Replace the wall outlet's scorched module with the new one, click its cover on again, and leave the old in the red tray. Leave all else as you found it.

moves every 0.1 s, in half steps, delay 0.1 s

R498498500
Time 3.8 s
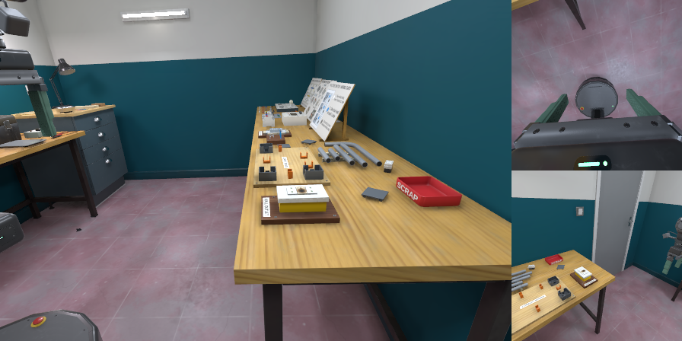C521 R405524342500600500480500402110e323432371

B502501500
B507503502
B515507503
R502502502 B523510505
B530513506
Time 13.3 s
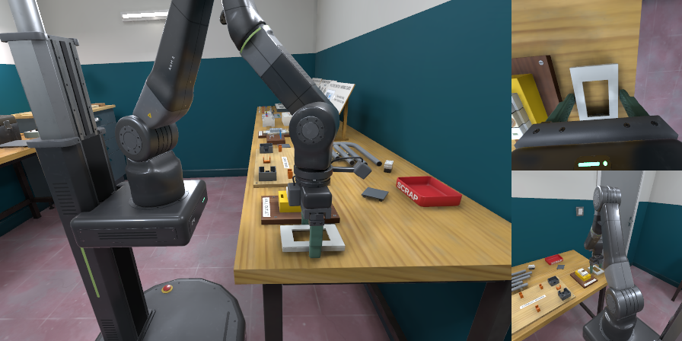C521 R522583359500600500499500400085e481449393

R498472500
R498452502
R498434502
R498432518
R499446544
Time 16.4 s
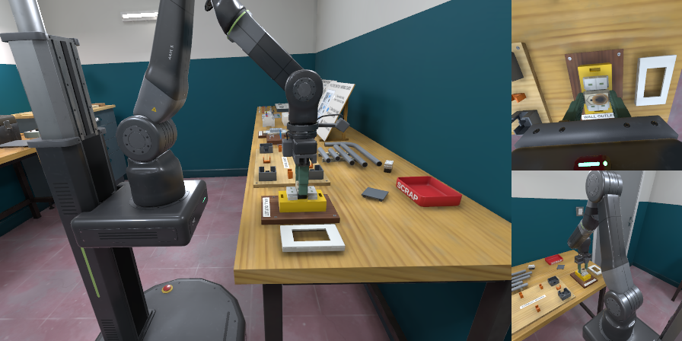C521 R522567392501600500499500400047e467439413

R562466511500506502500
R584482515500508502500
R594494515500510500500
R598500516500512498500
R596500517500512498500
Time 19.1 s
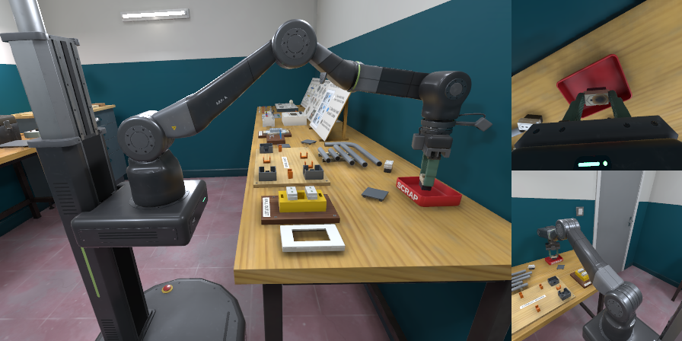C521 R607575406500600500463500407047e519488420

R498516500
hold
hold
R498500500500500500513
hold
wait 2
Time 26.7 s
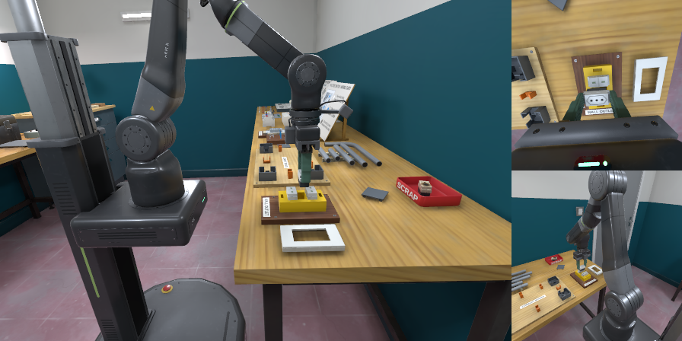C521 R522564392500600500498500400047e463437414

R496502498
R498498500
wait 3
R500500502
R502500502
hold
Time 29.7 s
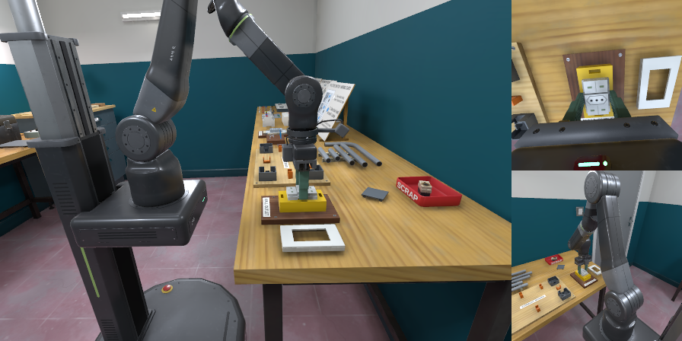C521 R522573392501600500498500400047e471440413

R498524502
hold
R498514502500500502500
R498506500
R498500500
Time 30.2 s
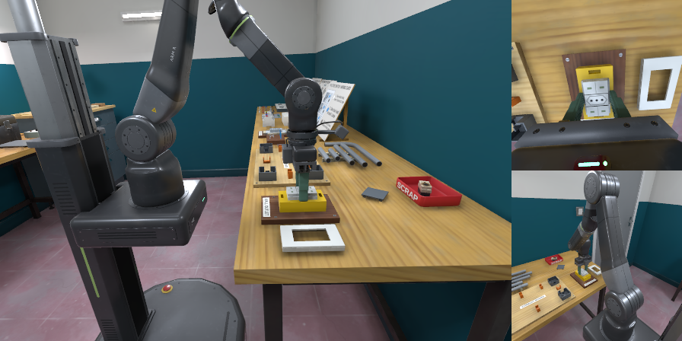C521 R522574392501600500498500400047e471441413

R498496500
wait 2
R498496502500500500540
R498496502500500500540
R498496502500500500540
R498496500500500500535
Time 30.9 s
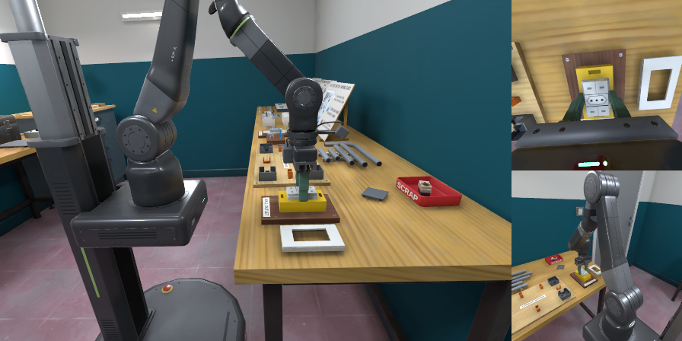C521 R522574392500600500498500400055e471441413

hold
hold
R498490502
R498474502
R498464486
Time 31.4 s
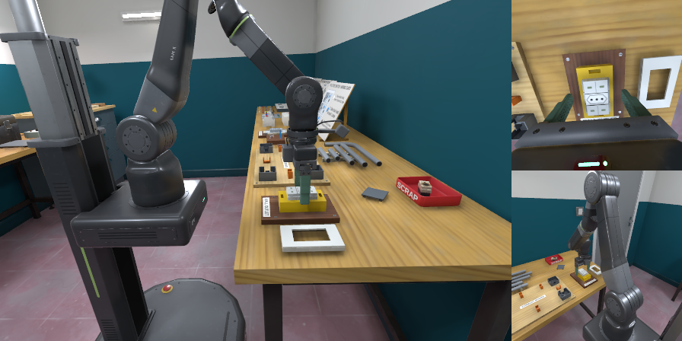C521 R522572392500600500498500400090e470440413

R497468460
R497480436
R499490418
R497498410
R499504408
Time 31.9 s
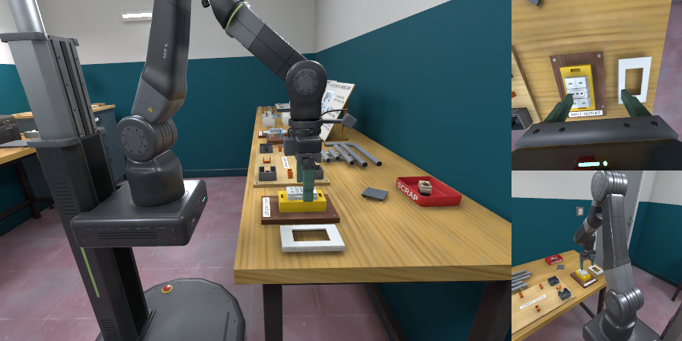C521 R522566379500600501499501400090e466439408

R497520418
R497540436
R497548460
R498542484
R498528498
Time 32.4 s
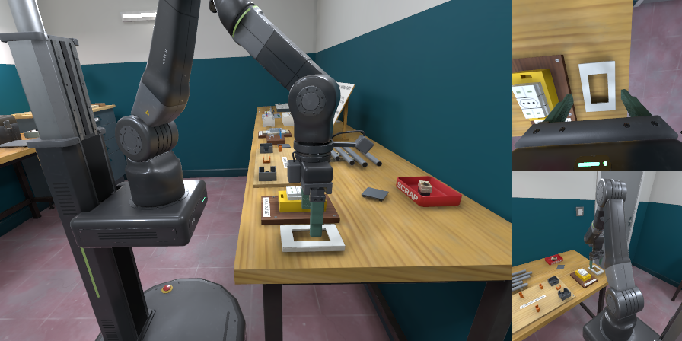C521 R522573359500600501499501400090e474444396

hold
hold
hold
hold
R500514502
R500528502
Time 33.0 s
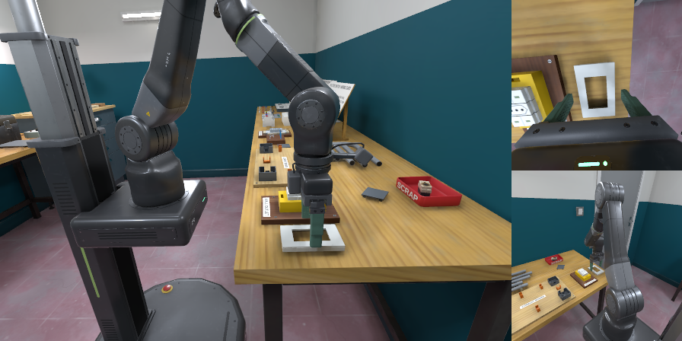C521 R522577359500600500499500400090e476446395

R498528502
R498520502
R498510502
R498502500
hold
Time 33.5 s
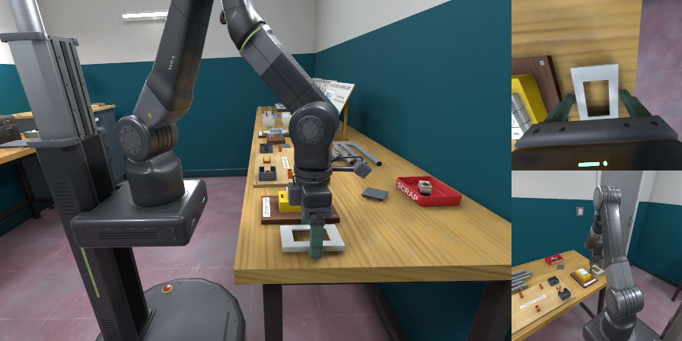C521 R522583359500600500498500400090e480449393

hold
R498498502500500500460
R500498502500500500460
R500498502500500500460
hold
R498500500500500500460
R498498500500500500490
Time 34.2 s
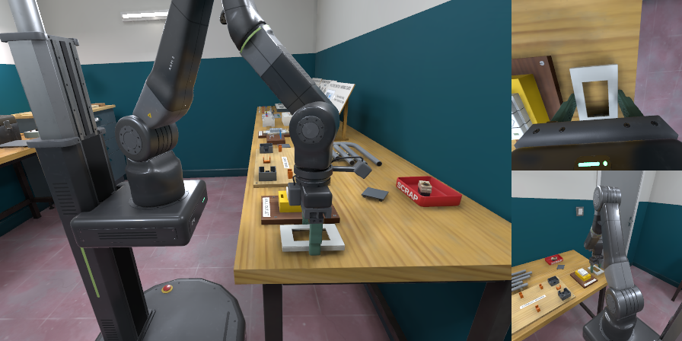C521 R522583359500600500499500400073e481449393

R498496500500500500490
R498486500500500500490
R498470502
R498452502
R498438506
R498436532
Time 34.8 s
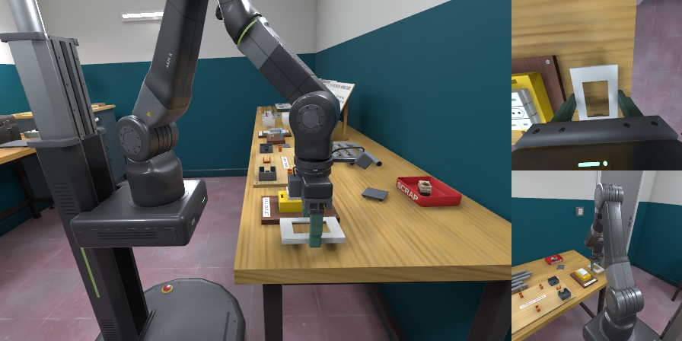C521 R522577359500600500499500400073e476446395

R499446562
R499468586
R500488600
R500502604
R501510596
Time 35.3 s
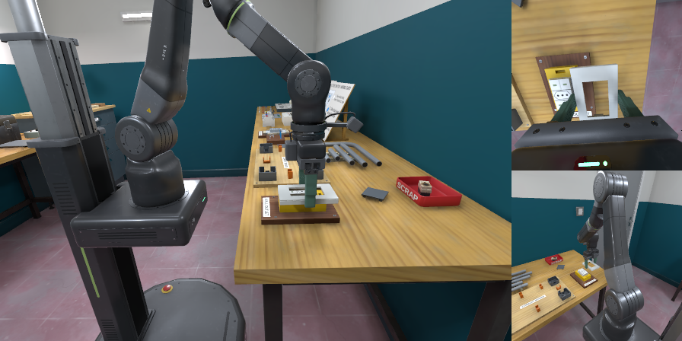C521 R522566377500600500499500400073e467439407

R501520566
R499526534
R498518512
R498506502
hold
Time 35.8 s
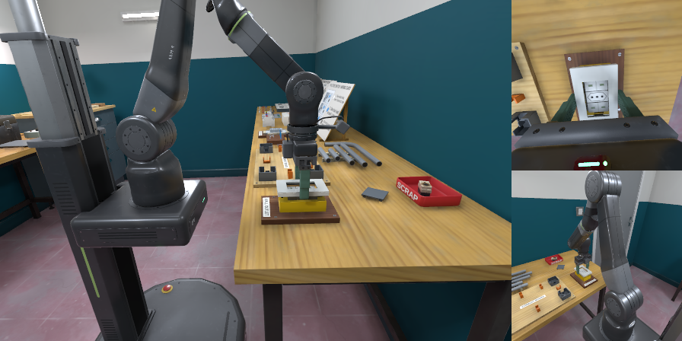C521 R522571392500600500498500400073e469440413

hold
R500504500502500500500
R502510498504500502500
R502508498
R498504500
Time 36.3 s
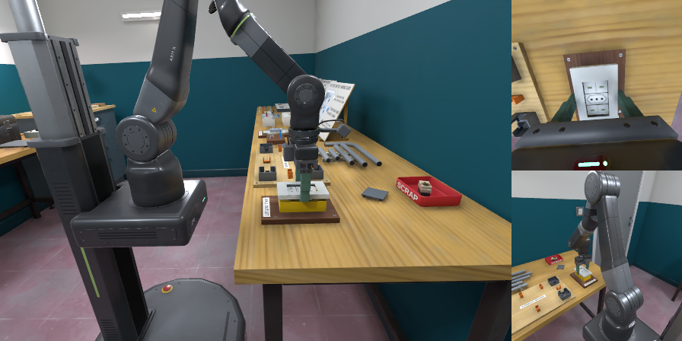C521 R523573392499600502499502400073e471441412

R496502502
R496502502
R496502502
R496500504498500500500
R496502502
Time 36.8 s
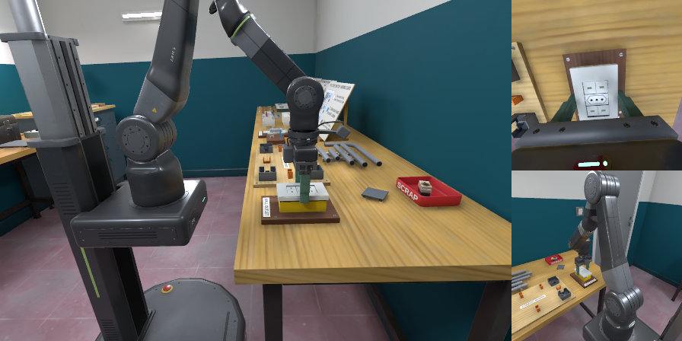C521 R522573392500600502498502400073e471441412

R498504502498498500500
R498508500
R500510500
R500514500500500500500
R500522500
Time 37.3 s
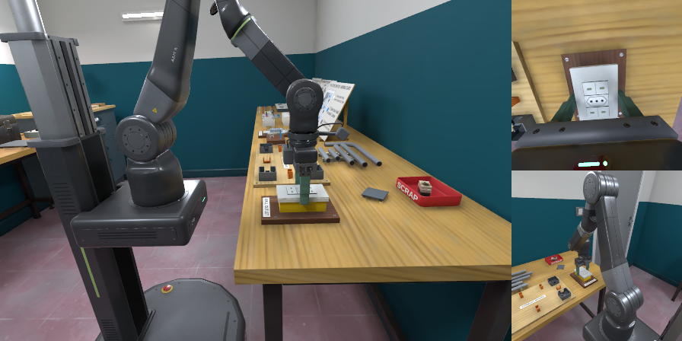C521 R522575392500600500499500400073e472441413

R500524502
hold
R500516502
R500508502
R500502502
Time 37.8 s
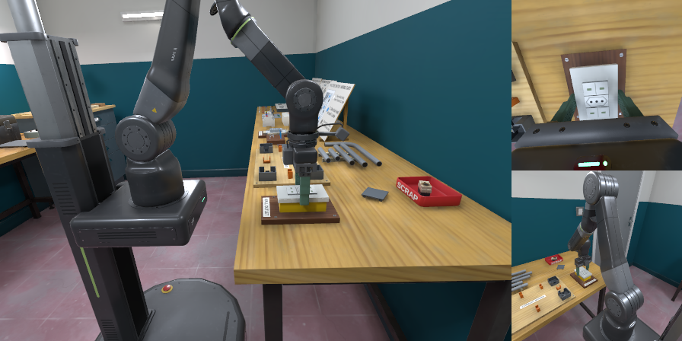C521 R522575392500600500499500400073e472441413

R500496500
hold
hold
R500496502500500500523
hold
hold
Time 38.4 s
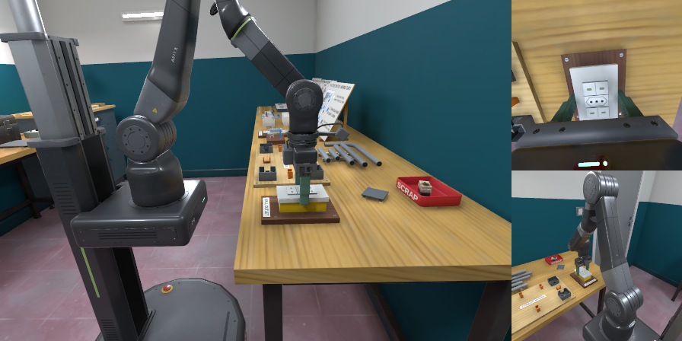C521 R522575392500600500499500400074e472441413

hold
R498496500
R498490500
R498478500
R498460500
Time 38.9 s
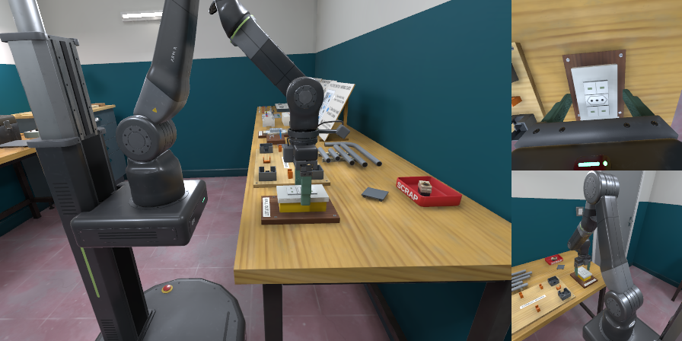C521 R522573392500600500499500400096e471441413

R494444500
R482428504
R470420506
R452428511
R440442513
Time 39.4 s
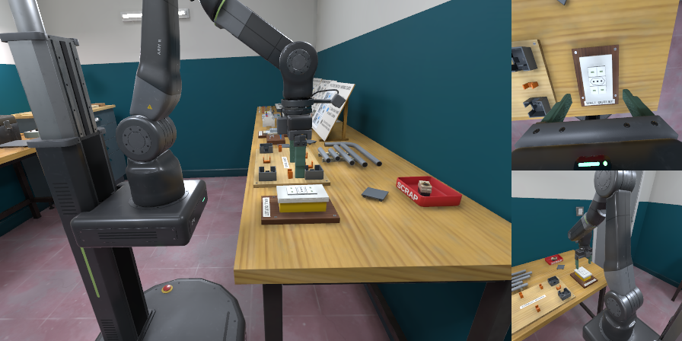C521 R516553393500600500499500400096e450433415

R446458511
R464474509
R482488504
hold
hold
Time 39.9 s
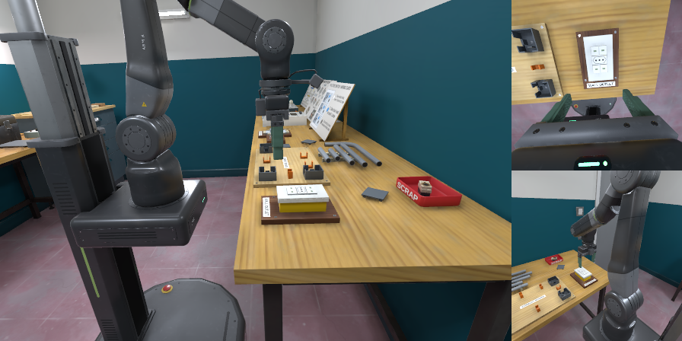C521 R508546395500600500499500400096e438430416

hold
hold
hold
hold
hold
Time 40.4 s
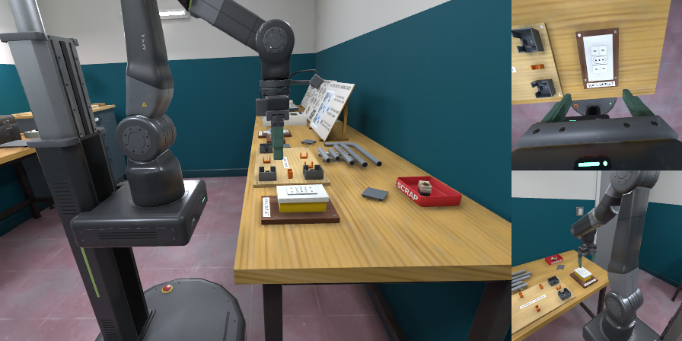C521 R508547395500600500499500400096e438430416

hold
hold
hold
hold
hold
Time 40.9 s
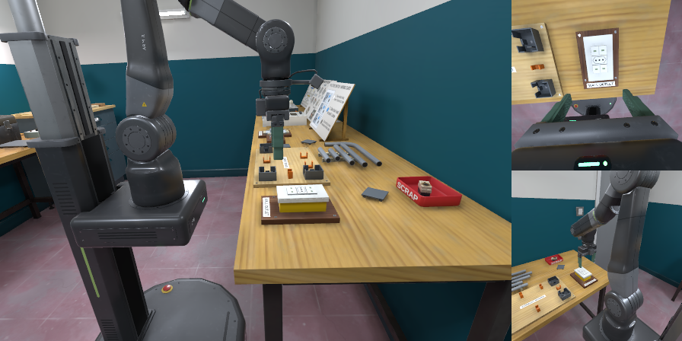C521 R508547395500600500499500400096e438430416

done
